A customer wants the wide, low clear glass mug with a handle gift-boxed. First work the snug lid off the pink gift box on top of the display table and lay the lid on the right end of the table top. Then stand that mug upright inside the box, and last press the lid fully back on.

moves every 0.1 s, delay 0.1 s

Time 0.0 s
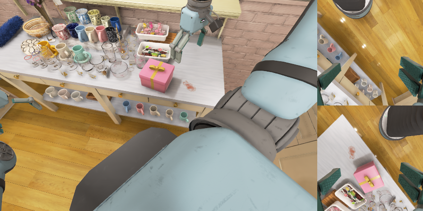C560 R530580350500600500424500435120e576506315 L376610295500600500424500435120e413570251

hold
R500500501
R501499505502503501500
R504498512504507503500
R507498520505511506500
R509499528507515508500
R512501534509520509500
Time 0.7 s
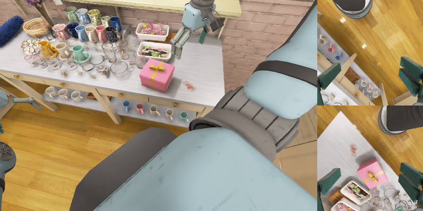C560 R532579357493600506416498445120e583514316 L376610295500600500424500435120e414570252

R514503540509525511500
R516507543509530513500
R516512545508534515500
R514519544505536516500
R510527544502539518500e496567511
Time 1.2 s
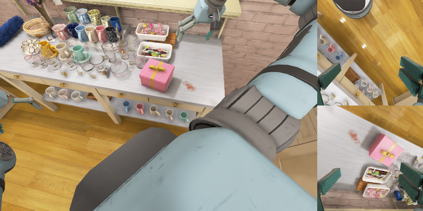C560 R539582377479595525403482487120e591535318 L376610295500600500424500435120e413570252

R502534540499541518500
R490540535496540517500
R478545529493539517500
R465545521490537516500
R457543514488536513500
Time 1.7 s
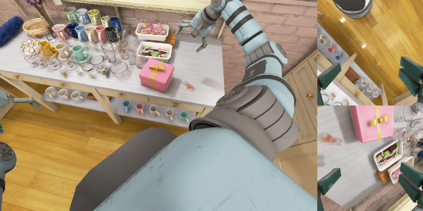C560 R538602396471589536429455554120e580570325 L376609295500600500424500435120e413570251

R459538508483539508500
R463532500478542503500
R463522490477539498500
R461512482479533495500 L500500499
R462502477483527492500
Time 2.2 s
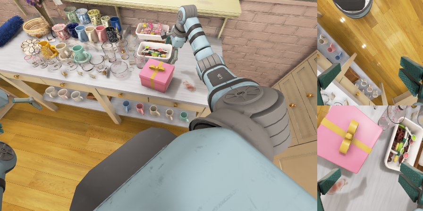C560 R515621398484597517499482598120e539581333 L376610295500600500424500435120e414570251

R467495477487520491500
R475493481490514492500
R484494487494509494500
R491496493497504497500
hold
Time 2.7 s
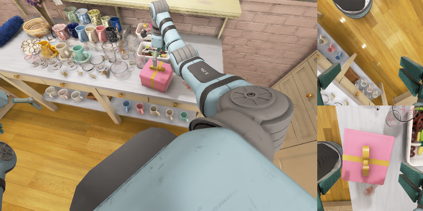C560 R502620389499600501527499596120e524576334 L376610295500600500424500435120e414570252

hold
R501500499
hold
R500502500500500500460
R500508499500500500460
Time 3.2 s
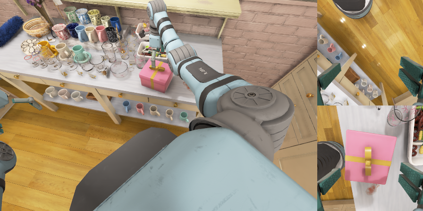C560 R501619388500600500527500596120e523576333 L376610295500600500424500435120e413570251

R500514497500500500460
R500518497500499500460
R499519497500499500460
R499516498500500500460
R500514499500500500472
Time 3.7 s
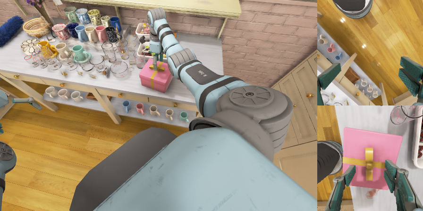C560 R500628387500600500527500596049e523580332 L376610295500600500424500435120e413570251

R500511499
R500507499
R500503500
hold
R500500500
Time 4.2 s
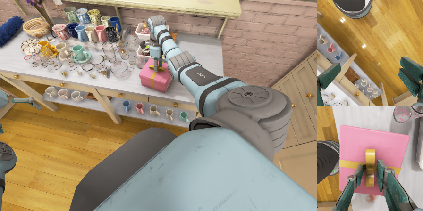C560 R500632386500600499527500596030e523581331 L376610295500600500424500435120e413570251

R500500500501500500470
hold
R500500499500500500500
hold
hold
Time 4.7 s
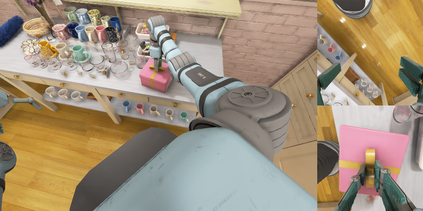C560 R500632386500600500527500596018e523581331 L376610295500600500424500435120e413570251

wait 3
R500501500
R500503499
R500505498
R500506497
hold
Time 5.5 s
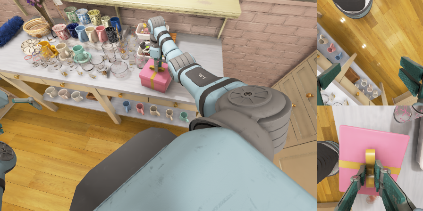C560 R500633386500600501527499596018e523582331 L376610295500600500424500435120e413570252

R499505498
R499502498
R500499498
R500496499
R500493499
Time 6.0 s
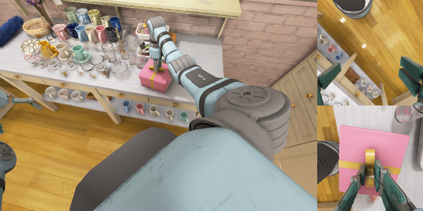C560 R500632385500600500527500596018e524583330 L376610295500600500424500435120e414570251

R500489498
R500488497
R500487498
R500487498
R499488499
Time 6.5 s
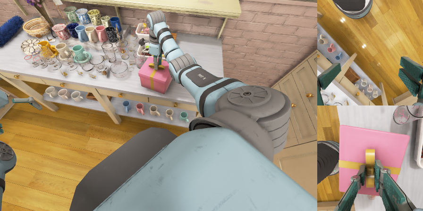C560 R500626384500600501527499596018e524583331 L376610295500600500424500435120e413570252

R500490499
R500494499
hold
hold
R507499500504500502500
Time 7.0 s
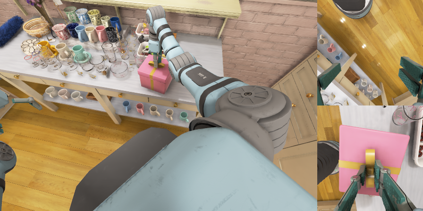C560 R500623384500600500527500596018e524581331 L376610295500600500424500435120e414570252

R516498499508500503500
R531496497508500502500
R542495495505500500500
R549494494503500499500
R551494494501500499500
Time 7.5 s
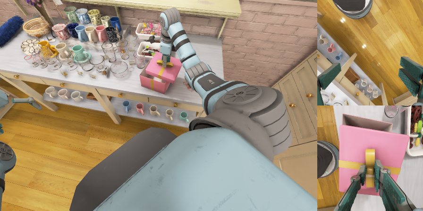C560 R517621382497599513527488596018e545590328 L376610295500600500424500435120e413570252

R551494493498500498500
R551493493495501498500
R549493493494501498500
R546494493494500498500
R535495495493500499500
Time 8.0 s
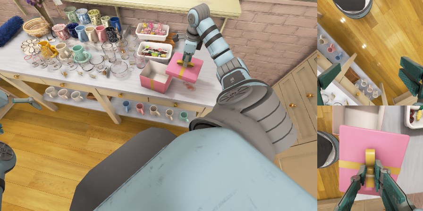C560 R541618379500600508527493596018e567583326 L376610295500600500424500435120e413570251

R523496497493500500500
R511498498
R502499499499500499500
hold
hold
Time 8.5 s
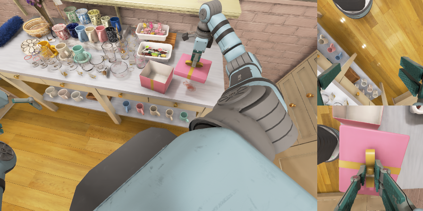C560 R549617378500600500527500596018e573578326 L376610295500600500424500435120e413570251

hold
R501503500e500503500 L500503500e500503500
R500510500e500510500 L500509500e500510500
R500517500e500517500 L500516500e500517500
R500521500e501521500 L500522500e500521500
R500525500e501523499 L500526500e500524499
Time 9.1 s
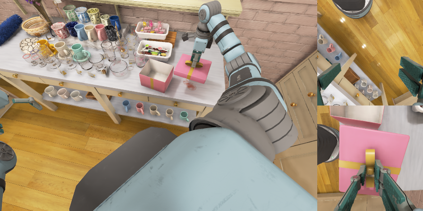C560 R549617378500600500527500596018e573579326 L376610295500600500424500435120e413572251

R500524500e500523499 L500525500e500523499
R500521499e500521500 L500521500e500521500
R500520499e500521500 L500520499e500521500
R500520500e500520500 L500520499e500521500
R500520500e500520500 L500520499e500520500
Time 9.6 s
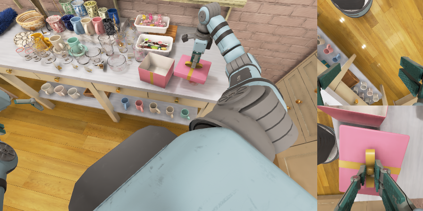C560 R549618378500600500527500596018e573579326 L376611295500600500424500435120e414571251

R500519500e500519500 L500519500e500519500
R500517499e500519500 L500518500e500518500
R500517499e500519500 L500518500e500519500
R500519500e500520500 L500519500e500520500
R500519500e500520500 L500519500e500520500
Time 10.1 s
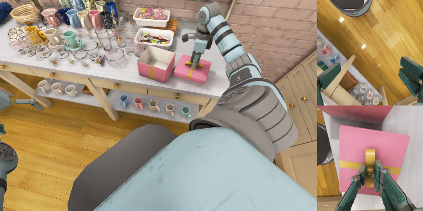C560 R549618378500600500527500596018e573579326 L376611295500600500424500435120e414571251

R500516500e500519501 L500516500e499518500
R500509500e500513501 L500509500e499512501
hold
hold
L500500499
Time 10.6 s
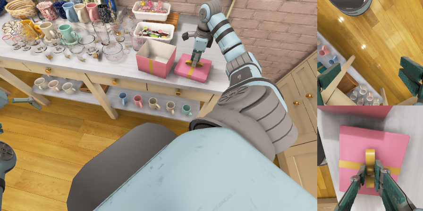C560 R549616378500600500527500596018e573578326 L376609295500600500424500435120e414570251

hold
hold
R500500500500500500516
hold
hold
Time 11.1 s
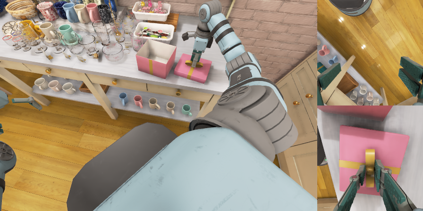C560 R549617378500600500527500596027e573578326 L376610295500600500424500435120e413570251

hold
R500499500503500500500
R501495501509500499500
R501492501515500499500
R501490501517500499500
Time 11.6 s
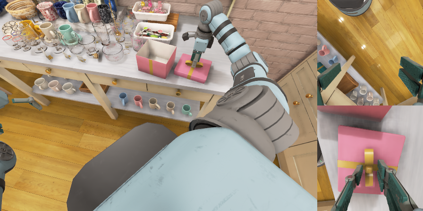C560 R550615379501600510527490596034e576577325 L376610295500600500424500435120e414570251

R499486500514500499500
R498477500510500500500
R494470501506500501500
R486469502505499502500
R475473504506499503508
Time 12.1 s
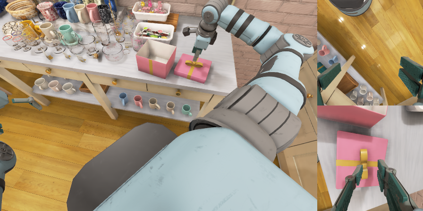C560 R548604379503595530527470592034e589559321 L376610295500600500424500435120e413570252

R463478506506499503500
R456483506506498503500
R463490504507496502500
R471495503508494501500
R476497503507493501500
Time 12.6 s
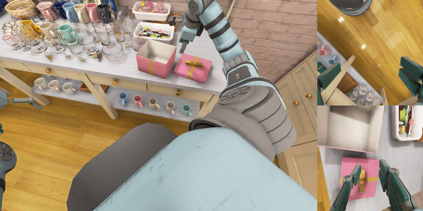C560 R529594381496590542522460589042e568579328 L376610295500600500424500435120e414570251

R473498504508492501500
R463499505509490500500
R454500506509488500500
R450499506507487500500
R449499506506486499500
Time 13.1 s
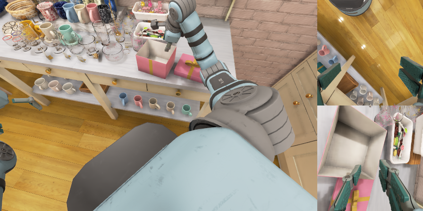C560 R510594384487584552508448585042e553588328 L376610295500600500424500435120e414570251

R451499505505487498500
R451500505505487498500
R450500505506487498500
R451499505506487499500
R452499505506487498500
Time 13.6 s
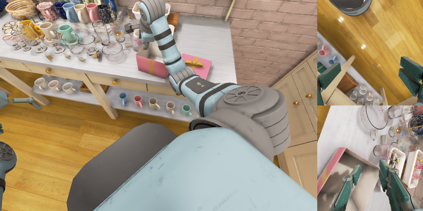C560 R483594387478580555485441579042e525592325 L376610295500600500424500435120e414570252

R453501506506487498500
R454505505506487498500
R459510504504490498500
R462516504501494498500
R467520503497498498500
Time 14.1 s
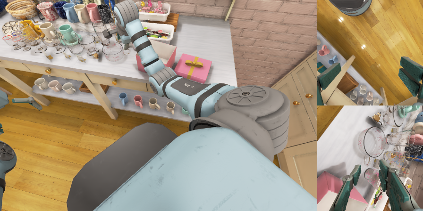C560 R457598390471578555465438570042e505587320 L376610295500600500424500435120e414570252

R471524503494499498500
R475526502493500497500
R481521501492500495500
R489513501493500495500
R495506499
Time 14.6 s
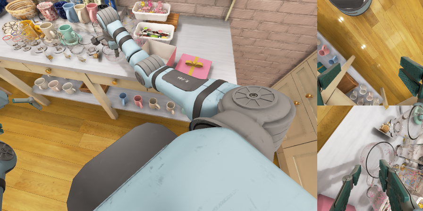C560 R445610391478587544459451577042e495572321 L376610295500600500424500435120e414570251

hold
R501500501500500501500
hold
hold
R501507500
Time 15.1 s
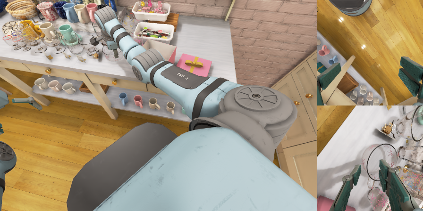C560 R445610391478587543460451577042e495571321 L376610295500600500424500435120e413570252

R502513500
R501516501
R500515503
R499511503
R499508503
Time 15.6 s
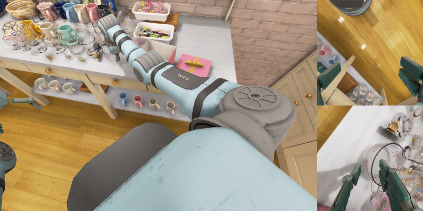C560 R445617392478588543460452578042e496572321 L376610295500600500424500435120e414570251

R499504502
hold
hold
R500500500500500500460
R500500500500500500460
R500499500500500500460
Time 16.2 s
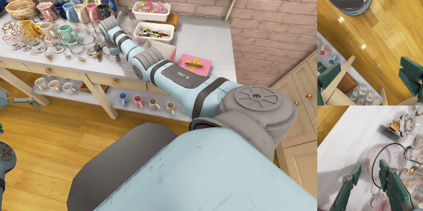C560 R445619393478587543460452578040e496570322 L376610295500600500424500435120e414570252

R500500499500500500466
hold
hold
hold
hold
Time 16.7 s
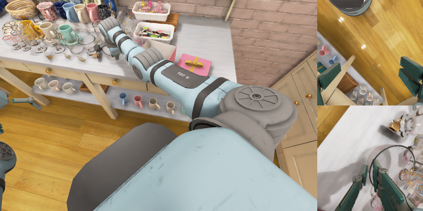C560 R445619393478588543460452578012e496570322 L376610295500600500424500435120e414570251

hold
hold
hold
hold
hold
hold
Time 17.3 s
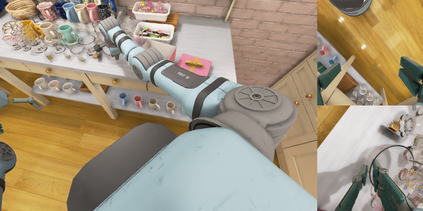C560 R445619393478588543460452578013e496570322 L376610295500600500424500435120e414570252

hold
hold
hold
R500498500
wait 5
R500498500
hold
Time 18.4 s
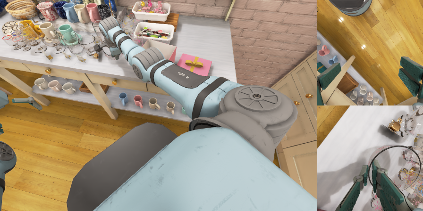C560 R445619393478588543460452578009e496570322 L376610295500600500424500435120e414570251

hold
hold
R500497500 L500498499
R500492500e500495500 L500493499e500494500
R500485500e500488500 L500487500e500487500
R500479499e500483500 L501480500e500481500
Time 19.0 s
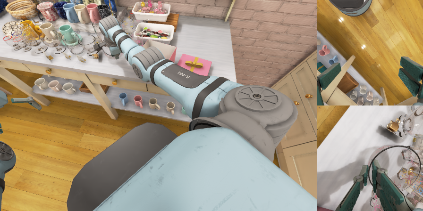C560 R445618393478588543460452578009e496570322 L376609295500600500424500435120e414569251

R501475499e500482499 L501476499e500478500
R500473499e500480500 L500475499e500477500
R500476500e500480500 L500477499e500478500
R500481500e500482500 L500482499e500481500
R500481500e500482500 L500482500e500481500
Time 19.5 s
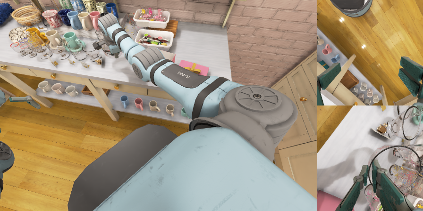C560 R445616393478588543460452578009e495571322 L376608295500600500424500435120e413570252

R500480500e500482500 L501480500e500481500
R500481499e500483500 L501482499e500482500
R500479499e500481499 L500480499e500480500
R500477500e500479500 L500478499e500478500
R500477500e500479500 L500478500e500478500
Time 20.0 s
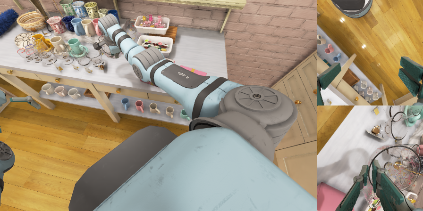C560 R445617393478588543460452578009e496571322 L376608295500600500424500435120e413570252

R500479500e500480500 L500480500e500479500
R500481500e500481499 L501482500e500481500
R500486500e500483499 L501486499e501484499
R500494499
hold
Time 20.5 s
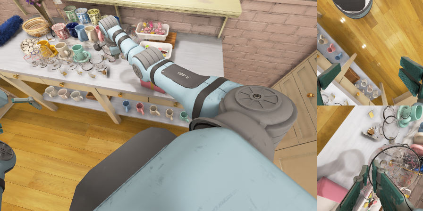C560 R445618393478588543460452578009e496571322 L376610295500600500424500435120e414571251

hold
hold
L500498500
R501498500
R506498498500499500500
